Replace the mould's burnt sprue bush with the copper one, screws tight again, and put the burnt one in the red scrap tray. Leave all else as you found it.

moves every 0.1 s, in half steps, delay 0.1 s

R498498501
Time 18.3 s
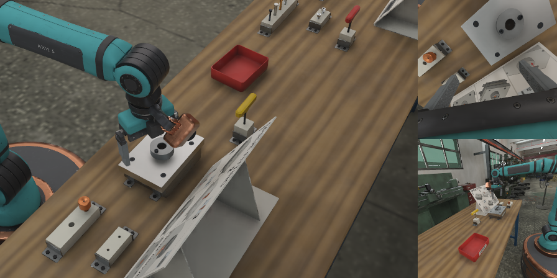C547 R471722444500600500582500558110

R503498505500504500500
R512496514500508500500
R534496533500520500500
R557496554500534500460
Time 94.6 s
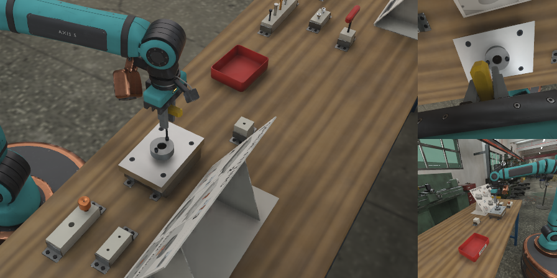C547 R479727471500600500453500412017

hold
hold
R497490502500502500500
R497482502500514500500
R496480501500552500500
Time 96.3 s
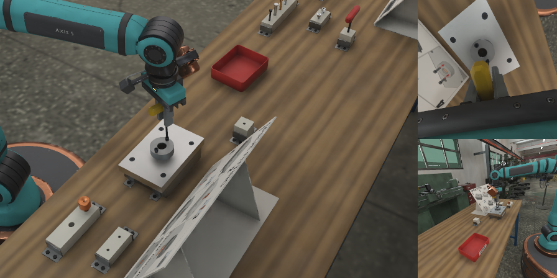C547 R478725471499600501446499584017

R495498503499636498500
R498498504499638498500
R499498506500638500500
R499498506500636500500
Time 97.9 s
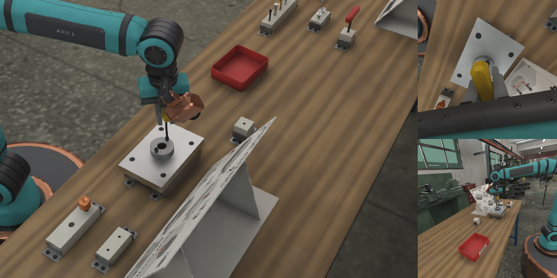C547 R478727472500600499598500518017

R496500498500376500500
R496500498500374500500
R496500498502374499500
R498500497502374499500
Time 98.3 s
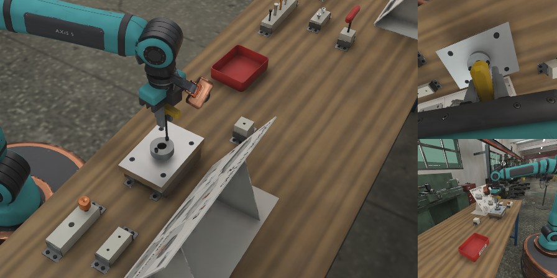C547 R478727472500600499556501583017

R498500497503374501500
R499500496501374502500
R501500497500374500500
R499500498500374500500
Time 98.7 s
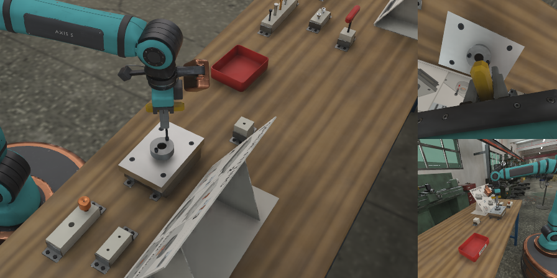C547 R478727471500600500483500599017

R499500498500374500500
R502500499500374500500
R502500499501374502500
R502500499501372502500
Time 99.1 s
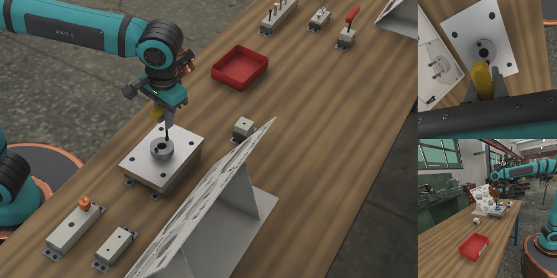C547 R478727471500600500420500560017

R500500500501376502500
R501500502500390500500
R499500503500410500500
R498500501500442500500
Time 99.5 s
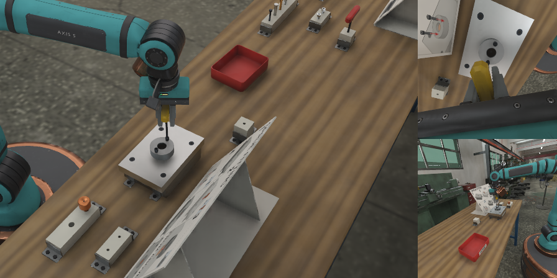C547 R479727471500600500400500491017

hold
hold
hold
hold
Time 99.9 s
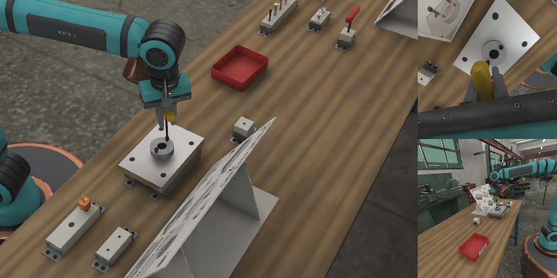C547 R479727471500600500406500466017

R497494502
R498486501500502500500
R499470503500506500500
R509454506502512499500
R534448519502524499500
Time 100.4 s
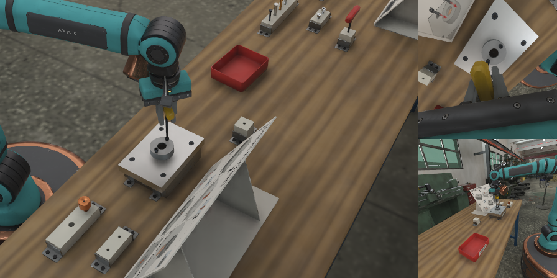C547 R479724471499600500405499468017

R561454532500534500500
R597472549500550500500
R619492558500560500500
R634508566502568499500
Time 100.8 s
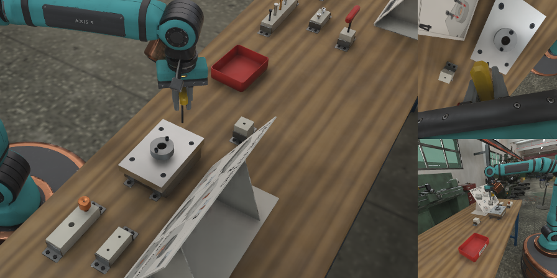C547 R491718477499600500400499491017

R638520568501568497500
R634532566501568497500
R625540564501564497500
R603548552501552497500
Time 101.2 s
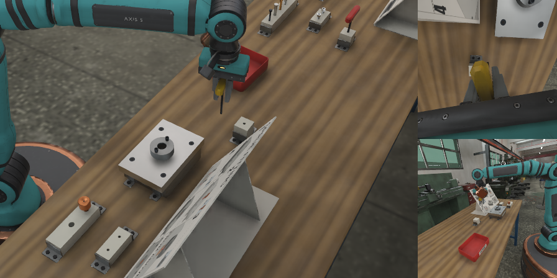C547 R512721487499600500404499527017

R575550537501538497500
R540542521501522497500
R517530508
R502516503500504500500
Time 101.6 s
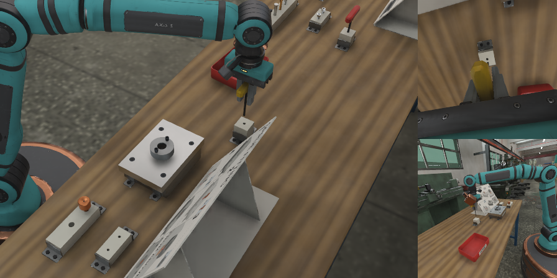C547 R528730495500600500414500552017

hold
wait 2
R497496499
R497498499
R497506499
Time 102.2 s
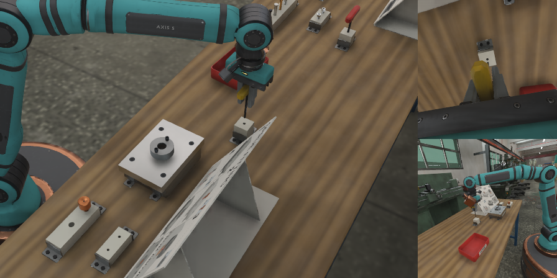C547 R528732495500600500415500553017

R497514499
R497522499
R497528499
R497532499
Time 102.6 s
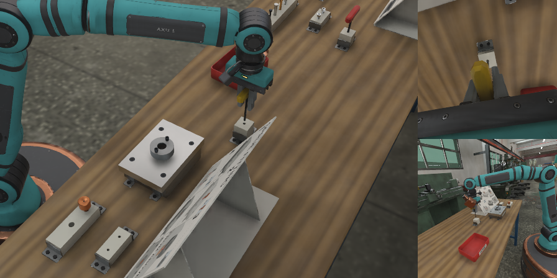C547 R528735495499600500415500553017

R497536499
R497542499
R496546501
R497536499
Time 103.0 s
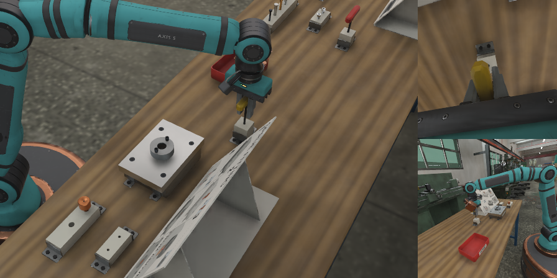C547 R528742495500600500415500553017

R497524499
R497508499
hold
hold
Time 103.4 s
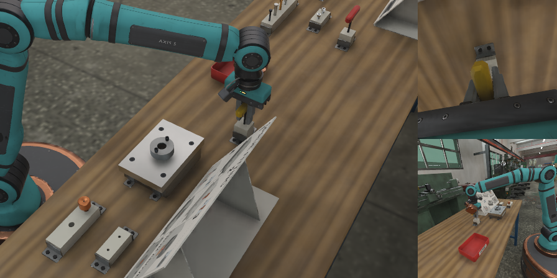C547 R528747495500600500415499553017

hold
R497498499500500500529
hold
hold
hold
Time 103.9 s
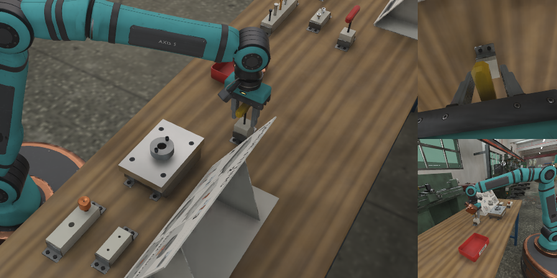C547 R528747494500600500415499553046

hold
hold
hold
hold
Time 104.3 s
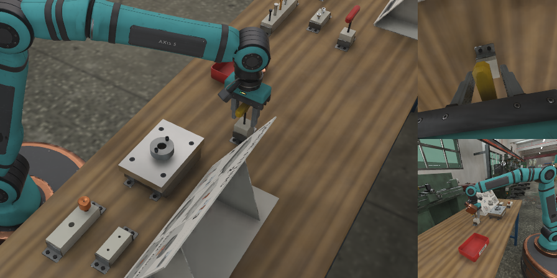C547 R528747494499600500415499553046

R497486502
R497472502
R498448501
R497428499
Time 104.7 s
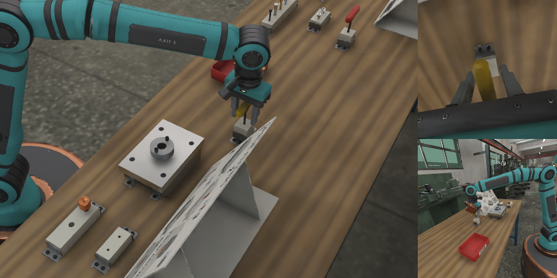C547 R528745495499600500415499553046

R491414497499506496500
R480414492498512494500
R461430480498526489500
R444452470497538485531
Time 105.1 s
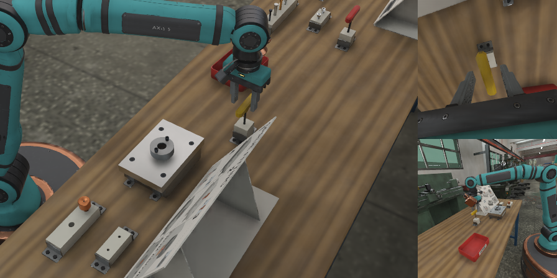C547 R526731494502600500417502556046

R424476461499550479500
R411492455500558474500
R404502453503564472500
R402504449505566471500
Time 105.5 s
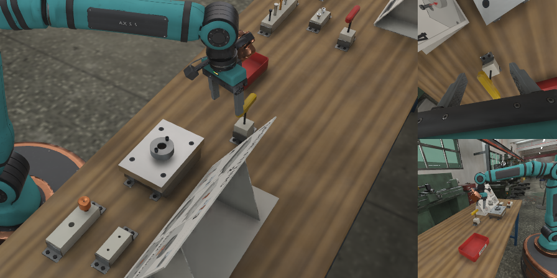C547 R514727487514599497439511579077

R402506449507564471500
R402506449509564470500
R402504449511562469500
R403504451512562468500
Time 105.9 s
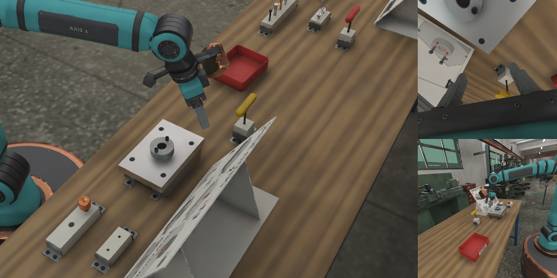C547 R497729478529595493477514596077

R407506453515558469500
R414512456516554470500
R428518463515544476500
R445522471511532481500
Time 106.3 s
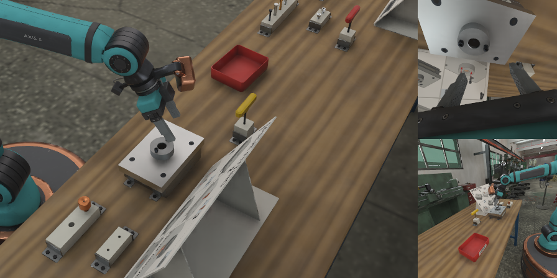C547 R482731469544589490513505599077

R467524483507518488500
R484520494
R494512499
R498504501498502501500
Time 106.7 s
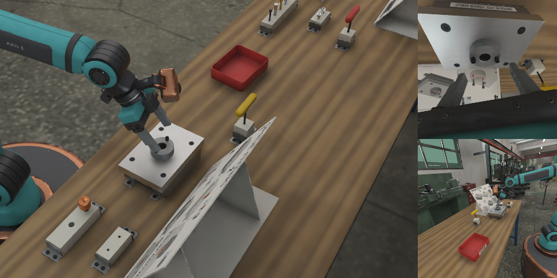C547 R476735466548587489524499597077

R498498501
hold
hold
R498506501
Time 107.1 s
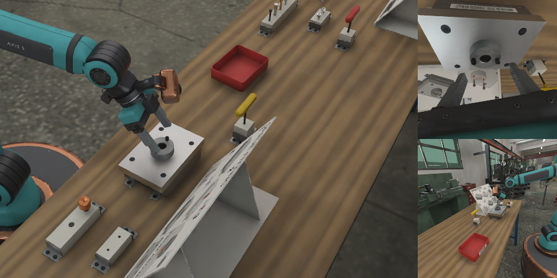C547 R476735466548587488525500597077

R498516501
R498530501
R498540501
R497542502
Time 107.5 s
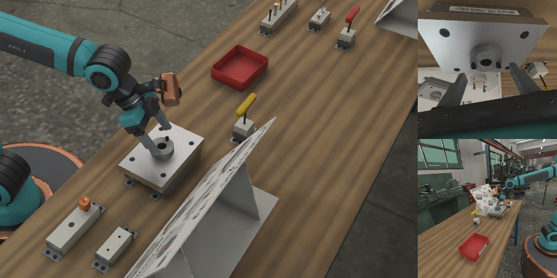C547 R476739466548587488525500597077

R498534501
R498522501
R498514501
hold
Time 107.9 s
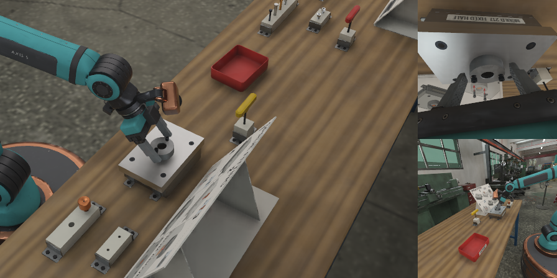C547 R476744466548587488525500597077

hold
hold
R498498501500500500460
R498498501500500500460
R498498501500500500460
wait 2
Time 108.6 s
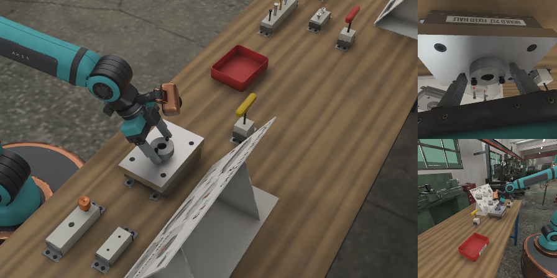C547 R476745466548587488525500597068

R498496501500500500460
R498496501500500500490
R498496501500500500490
R498496501500500500490
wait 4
R497490499
R497482499
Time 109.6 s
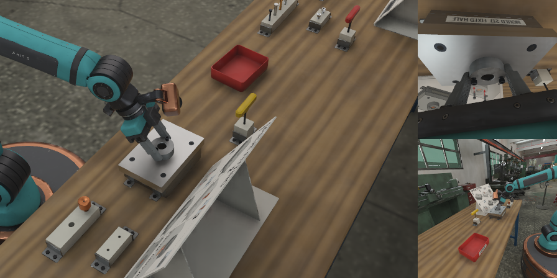C547 R476745466548587488525500597059

R498480501
hold
R497490502
hold
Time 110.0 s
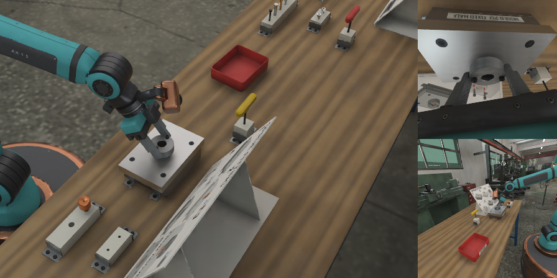C547 R476743466548587488525500597059

R496492501
hold
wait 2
R498490501
R499482503
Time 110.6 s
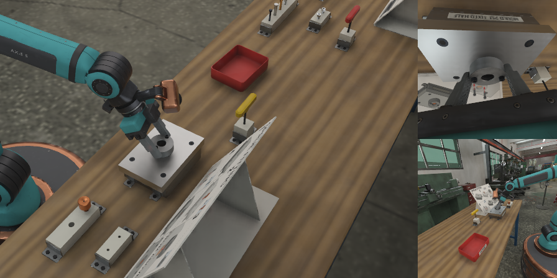C547 R476743466548587488525500597059

R506474506
R514468510
R533472521
R550480532
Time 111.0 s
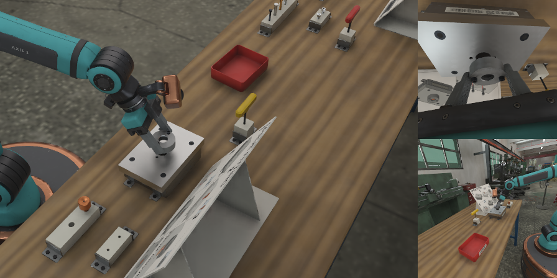C547 R478739467547587488525500597059

R561494539
R561504539
R549518530
R531526522501498497500
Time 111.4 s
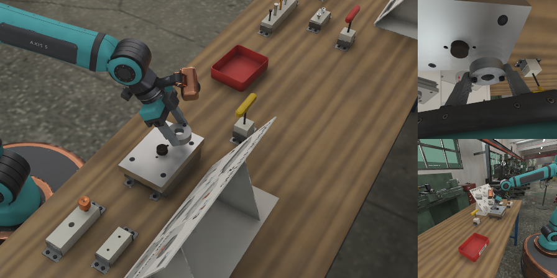C547 R488739473547587487525500597059

R514528510
R503524505
R498516501
hold
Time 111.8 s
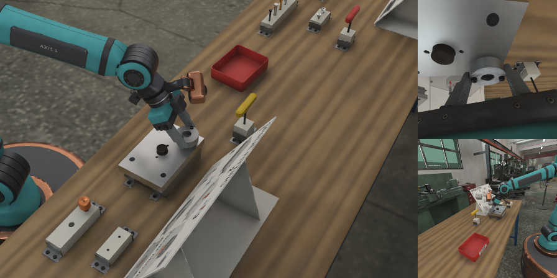C547 R491744475548587488524500597059

R496502501
hold
hold
hold
R498498501500500500516
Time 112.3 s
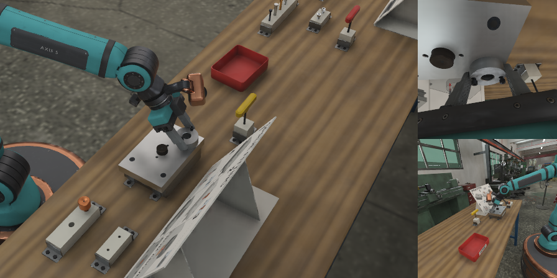C547 R491745475548587488524500597059

hold
hold
hold
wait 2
R497486499
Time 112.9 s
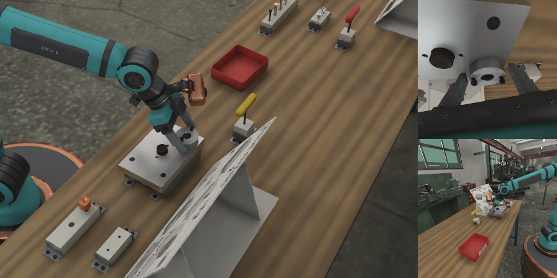C547 R491745475548587488524500597075

R497474499
R494454499
R488444496
R471446485
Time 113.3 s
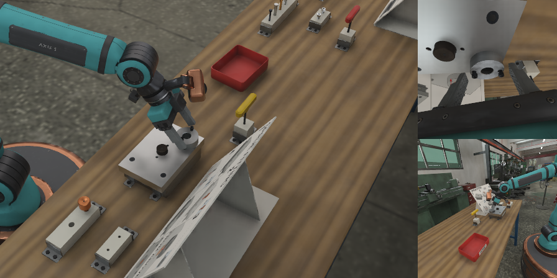C547 R491741475548587488524500597075

R452462474500500500469
R435484463
R428502459
R439524466
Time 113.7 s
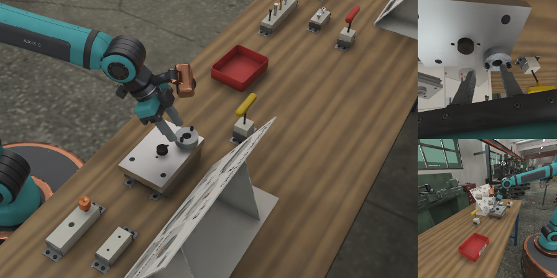C547 R483735471548587488524500597044

R457538478
R478546488
R491544497
R497532499
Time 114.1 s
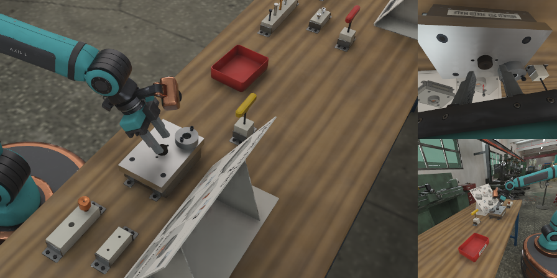C547 R476742466548587488524500597044

R498520501
hold
hold
hold
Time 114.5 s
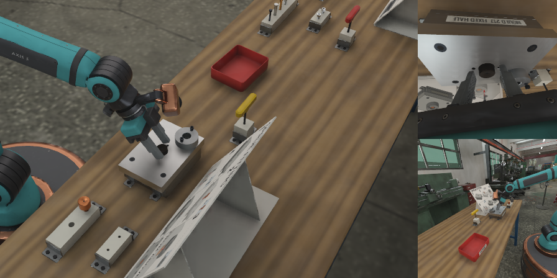C547 R476746466548587488524500597044

R498498501500500500460
R498498501500500500460
R498498501500500500460
hold
hold
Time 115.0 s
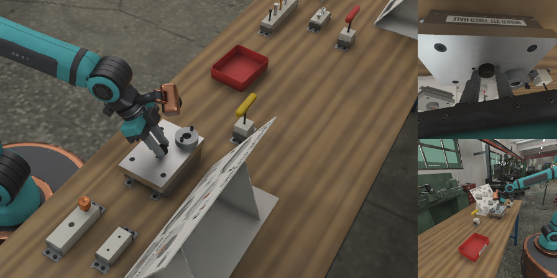C547 R476746466548587488524500597026

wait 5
R498494501
R498488501
R498474501
R498460501
R498444501
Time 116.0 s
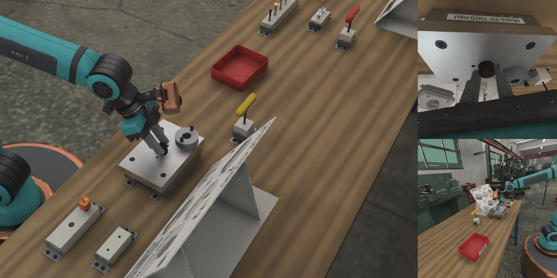C547 R476743466548587488524500597026

R498430501
R501414504
R502404511
R514402532498496501500
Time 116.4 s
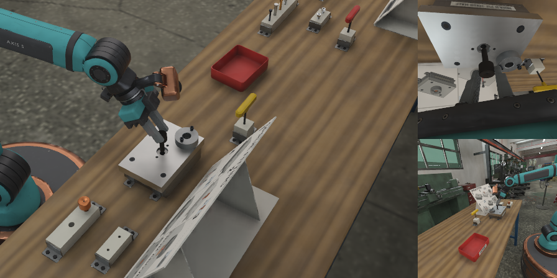C547 R476731467548587488524500597026

R526406557499490503500
R544418589499484506500
R554432613500480507500
R563448629500478507500
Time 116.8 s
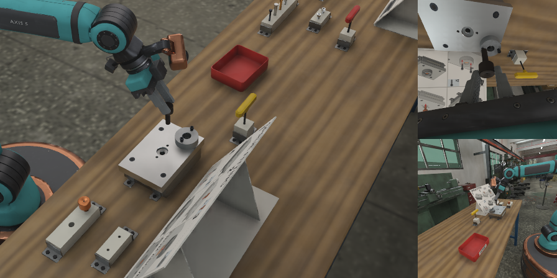C547 R482716477546588490518501598026

R565464636500476507500
R568482640500476507500
R570494643501474509500
R571502645503474508500
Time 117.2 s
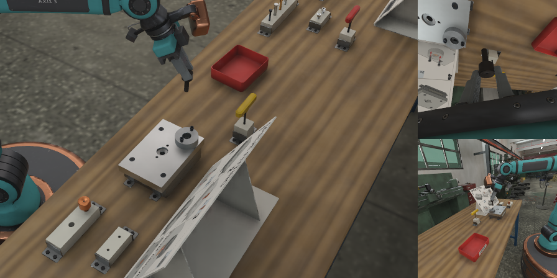C547 R493710500543590495505503600026

R570506643503474508500
R570508643502474506500
R569512642502474506500
R566524638502474503500
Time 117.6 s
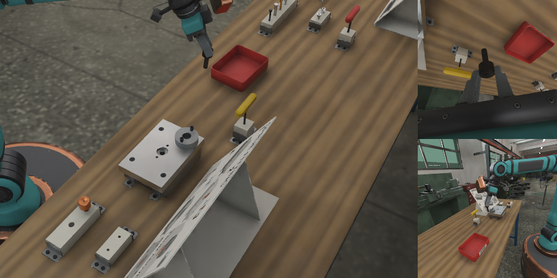C547 R506711525539592502489503599026

R564538635502476503500
R561554630502476503500
R557566620503478505500
R546574599504482502500
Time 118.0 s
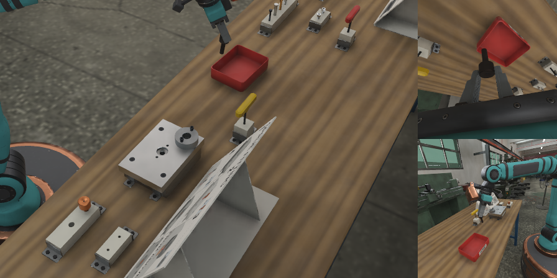C547 R517718548535593508475502597026

R534574574503486501500
R518562543
R506544520
R500524507
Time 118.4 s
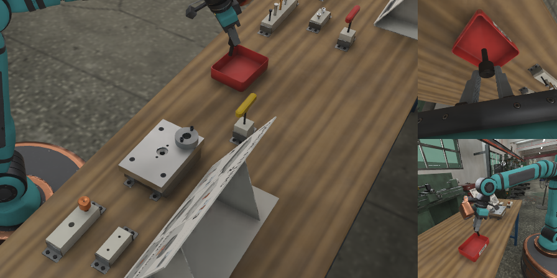C547 R523731560534594511468500595026

hold
hold
hold
R497496499500498500500
hold
